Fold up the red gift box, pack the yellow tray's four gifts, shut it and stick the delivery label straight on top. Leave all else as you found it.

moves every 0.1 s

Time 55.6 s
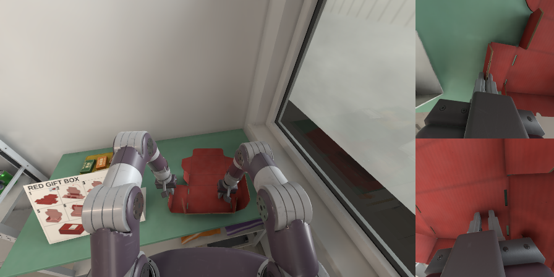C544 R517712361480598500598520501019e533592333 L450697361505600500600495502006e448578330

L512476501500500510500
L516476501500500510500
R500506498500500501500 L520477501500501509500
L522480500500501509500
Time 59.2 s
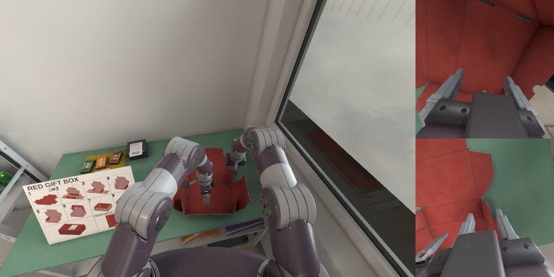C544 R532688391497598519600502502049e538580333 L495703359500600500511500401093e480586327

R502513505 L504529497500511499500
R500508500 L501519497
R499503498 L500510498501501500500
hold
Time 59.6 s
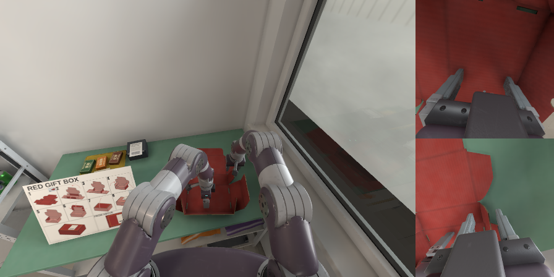C544 R533693393498598519600502502049e538584335 L496711359500600500502500400093e481594329

hold
R500500500
hold
hold
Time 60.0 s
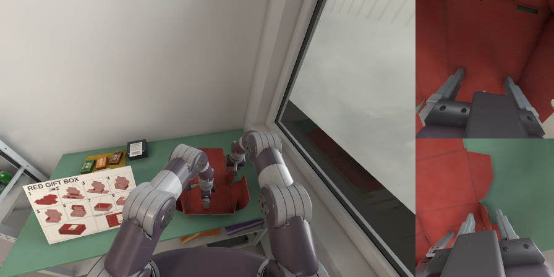C544 R533693393498598519600502502049e538585335 L496711360500600501502501400093e481594329

R499512502
R497522503500501500495
R491517502 L500505499
R487505500 L500507499
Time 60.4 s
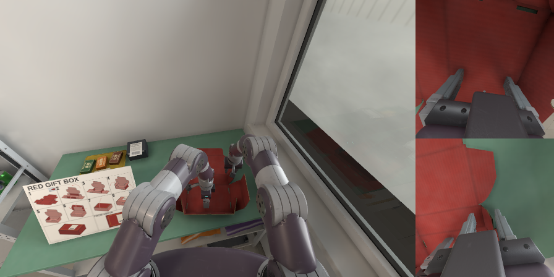C544 R531699394498598519600502501044e536590337 L496711360500600501502501400093e481594329

R490500499501500501500
hold
hold
R500500501500500500495
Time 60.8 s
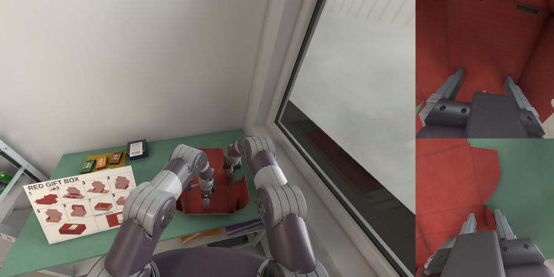C544 R529699394497598519600503501044e535591337 L496711360500600501502501400093e481594330

hold
R499499500500500500495
hold
R500500500500500500495
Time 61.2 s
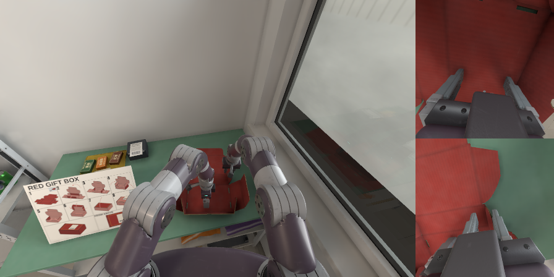C543 R529699395497598519600502501029e535591337 L496711360500600501502501400093e482594330

R500500500
R500499500500500500495
hold
R500500499500500500495
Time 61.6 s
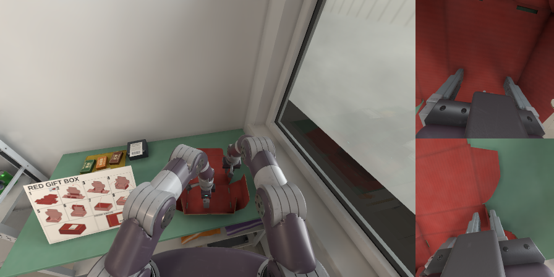C543 R529699395497598519600502501019e535591337 L496711360500600501502501400093e482594330

hold
R500499500500500500495
hold
hold
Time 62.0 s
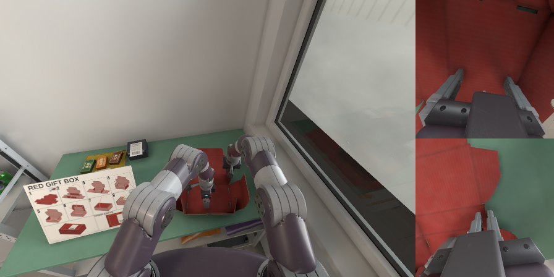C543 R529699395497598519600502501014e535591337 L496711360500600501502501400093e482594330

R499500500500500500495
hold
R500500500500500500497
hold
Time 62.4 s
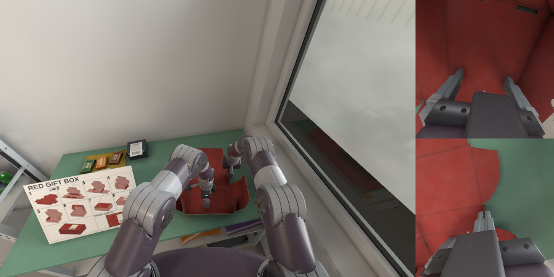C543 R529699395497598519600502501003e535591337 L496711360500600501502501400093e482594330

R500500499500500500497
hold
hold
R500496494498500500505
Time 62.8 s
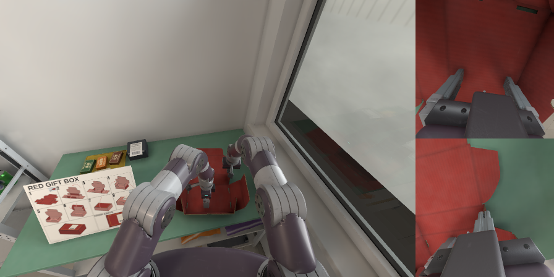C544 R529699395498598520600502501002e535591337 L496711360500600501502501400093e481594330

R500492487497500500500
R500489479495500499500
R500489475494500499500
R500491471493500499500
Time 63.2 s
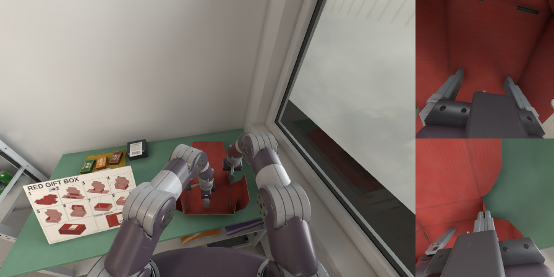C544 R529695387499599516600501501002e535585335 L496711360500600501501501400092e481594329

R500494469493500499500
R500499468492500499500
R500504468492499499500 L499507499
R500510468492499499500
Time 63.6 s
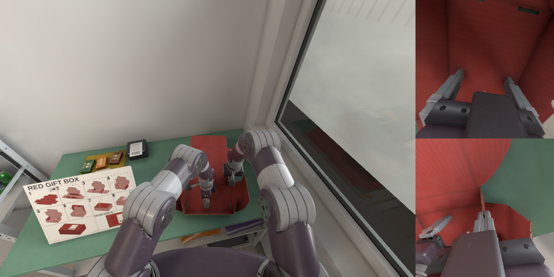C544 R529695376500600510600500500003e534580332 L496712360500600501501501400093e481594330

R500515469491499499500
R500520473492499499500
R499522480494499499505
R500521486
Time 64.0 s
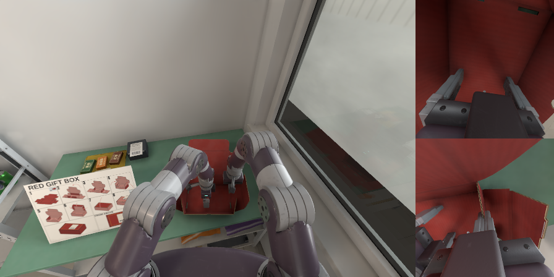C543 R529700367501600502600499501003e533582334 L496712361500600501501501400093e481594331

R500519492
R500516497
hold
hold
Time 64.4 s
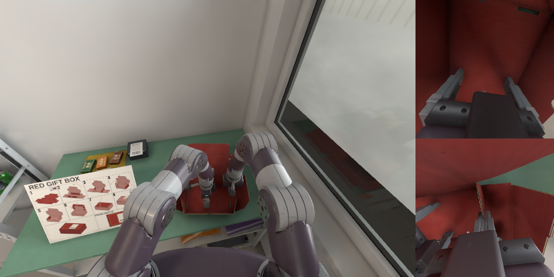C543 R529702365501600502600499501003e533583334 L496712362500600501501501400093e481595331

hold
hold
hold
R500510501
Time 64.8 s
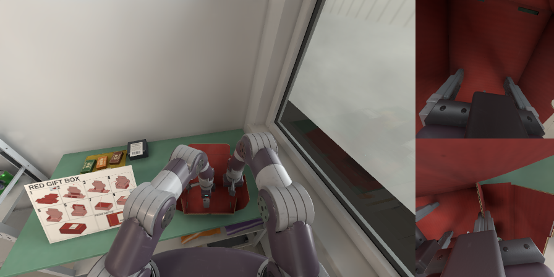C543 R529702365501600502600499501003e533583334 L496711362500600501501501400093e481595331

R500509498
R500508495
R500507494
R500506495
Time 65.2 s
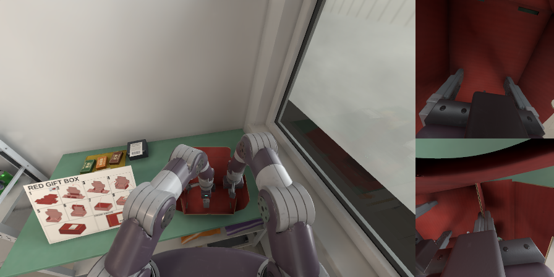C543 R529703363500600502600500501003e533582333 L496711360500600501501501400093e481594330

hold
hold
hold
hold
L492487498
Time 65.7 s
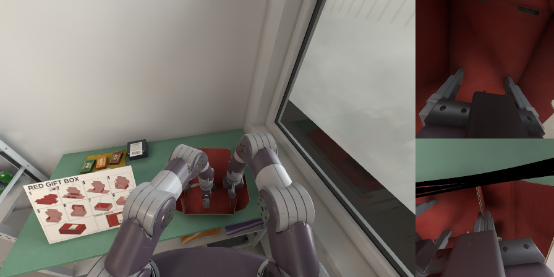C543 R529703362501600501600499501003e533583333 L496711360500600501501501400093e481594330

L484468498500500500495
L478457497500501500500
L474458492500501500495
L468463488
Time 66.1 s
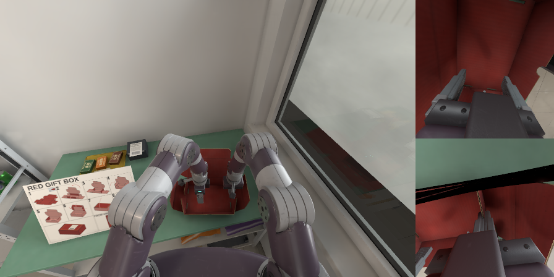C544 R529703362501600501600499501003e533583332 L487696358501600501500501400082e475579326

L463471484498500501495
L458486482495500501500
L458499483493500501495
Re500503500 L473507489494500500500e484503510
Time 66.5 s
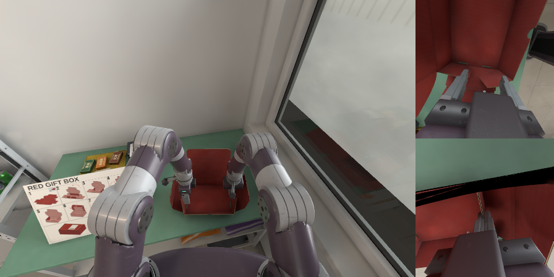C544 R529704362501600501600499501003e533583332 L471689352501600496500496400072e463570324

L490509496497500500495
L500508504499500501500
L503506510500500501495
L504505513
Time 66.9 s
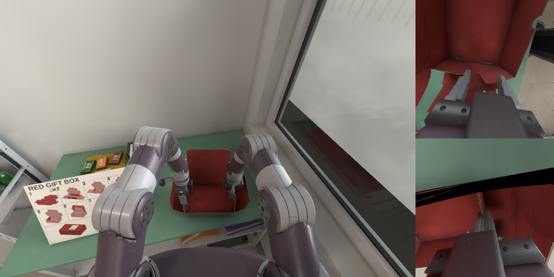C544 R529704362501600501600499501003e533584332 L469693353500600493500493400062e462574327

L503506513500500500495
L504507511
L505506509501500500500
L505506506
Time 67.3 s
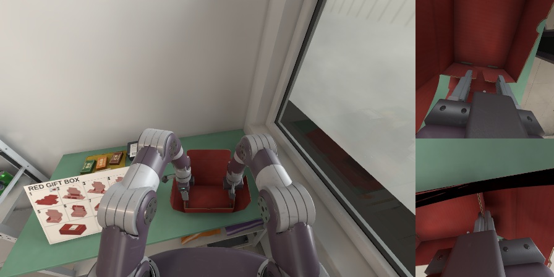C544 R529705362501600501600499501003e533584332 L470695358500600493500493400056e463578330

L504507503
L503507502
hold
hold
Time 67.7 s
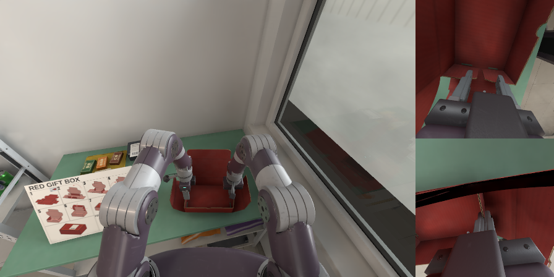C543 R529705362501600501600499501003e533584333 L471695359500600493501493400055e464578331

hold
R500499499499500499490
R500494500499500500513
R501480504500501502500
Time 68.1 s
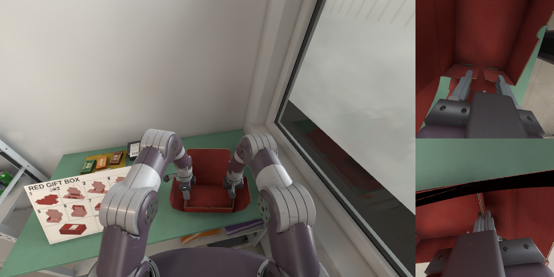C543 R529704362501600500600499501004e533583332 L471695359500600494501494400056e464578330

R504466507500502505500
R510457503500501508500 L500506500
R515456498500500508500
R512471497500500505500
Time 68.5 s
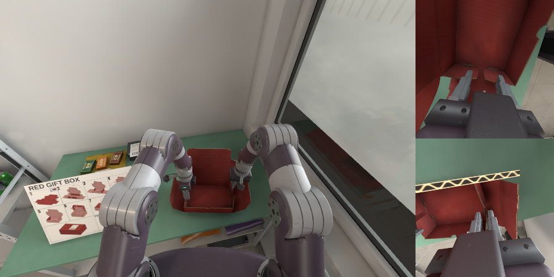C543 R533687363491600501600509499016e540570327 L471695359500600494501494400055e464578330

R504489499
hold
R499500501499500500491
hold
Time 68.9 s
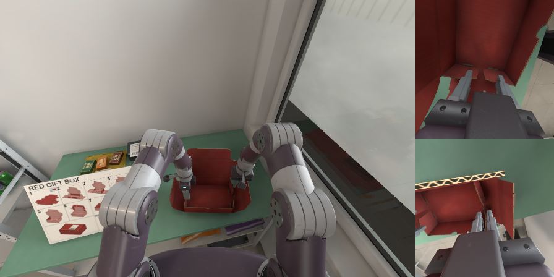C543 R534685363489599500599511499003e541568326 L471695359500600494501494400056e464578330

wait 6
R500501501
hold
hold
hold
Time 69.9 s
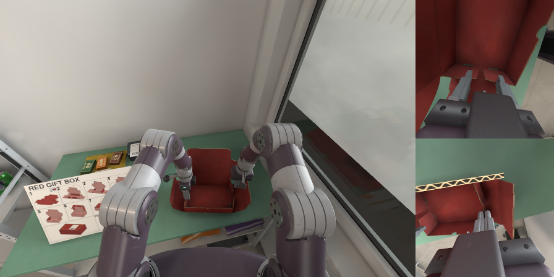C543 R534685363489599500599511499003e542568326 L471695359500600494501494400056e464578330

R515487498500501504500
R530477496500501508495
R535483497500501508500
R531496499500500506500
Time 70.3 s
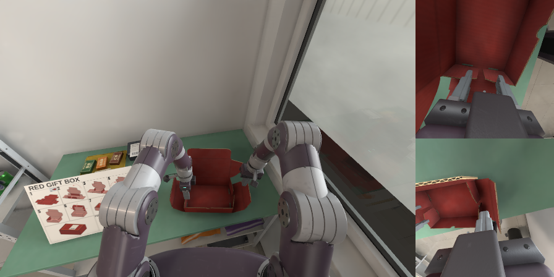C543 R544679362481598501598519498000e551564323 L471695360500600494501494400056e464578331

R529501500500500504500
R527503500500500504500
R520509499
R512517499
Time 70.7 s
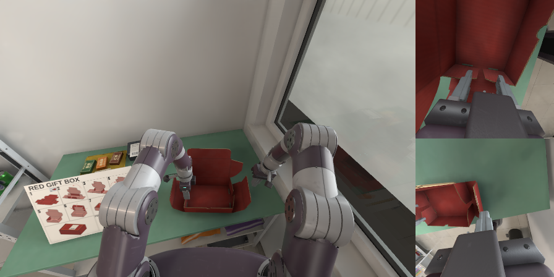C543 R555681362475597501597525498000e560567323 L471695359500600494501494400056e464578330

R503524500500500502500
R494527501500500505500
R478519501500500507500
R463510501500500506500
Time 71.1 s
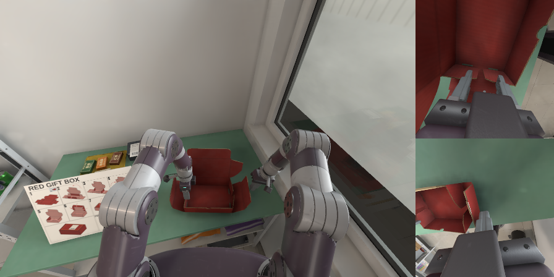C543 R552690361469595500595531498000e561576327 L471695359500600494501494400056e464578330

R461504501501500504500
R467503500501500502515
R472500500500500502500
R474499501500500504526
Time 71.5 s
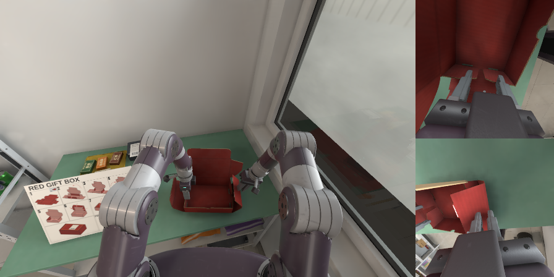C543 R540692362465594501594535499015e554577329 L471695359500600494501494400056e464578330

R475503501500500505500
R477508501500500505520
R483510500500500502500
R489510500500500499516
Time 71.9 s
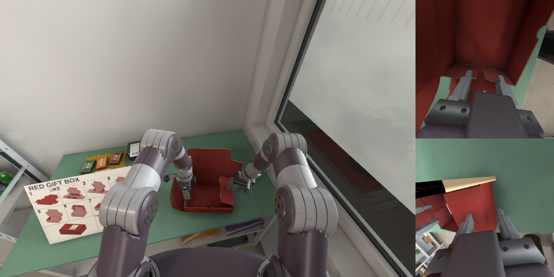C543 R529694362460592501592540498055e550580330 L471695359500600494501494400056e464578330

R489511500500500498500
R486512500500500497490
R489515500499500492500
R495519500499500487491
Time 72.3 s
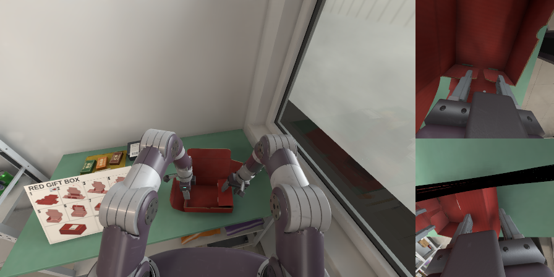C543 R525699362463593501593537498061e545583332 L471695359500600494501494400056e464578330

R500522500500499485500
R504522500501500484486
R506516500508501484500
R506509501515501486490
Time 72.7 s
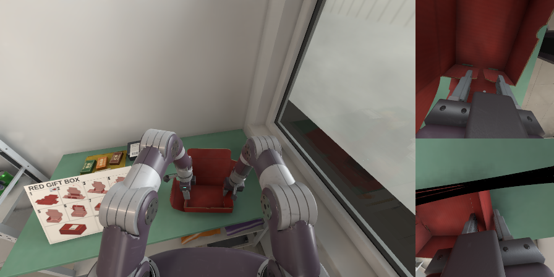C543 R526707362484599502599516498038e536586334 L471695359500600494500494400056e464578330

R506504500517501489500
R505502499515501492500
R506501498515501493493
R507501498517501493500
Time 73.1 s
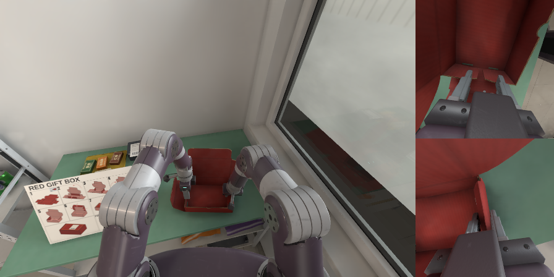C543 R528708363498597526600502498026e533588323 L472695360500600495500495400056e464578330

R506502498519501493490
R505504498517501493493
R504505499514501494491
R503505498508501496500
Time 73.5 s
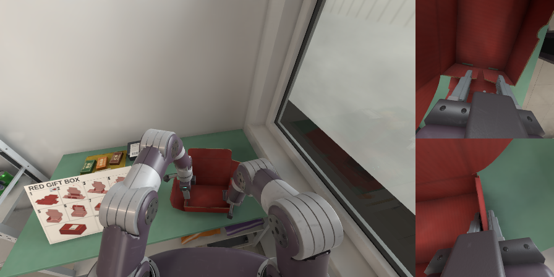C543 R530709363507586551600494496015e530593315 L472695360500600495500495400057e464578330

hold
hold
R501505497500500498495
hold
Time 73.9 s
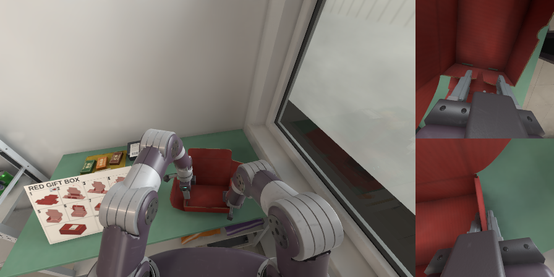C543 R530709363507584553600494496014e530593315 L471695360500600495500495400057e464578330

hold
R501505497500500498504
hold
hold
